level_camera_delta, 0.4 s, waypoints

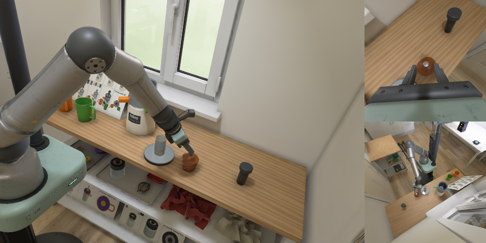R 115 627 785, 57 79 20, 33 0 -94, 45. Camera 749, 8 54 84, 99 -14 0

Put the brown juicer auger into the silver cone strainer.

R517531504
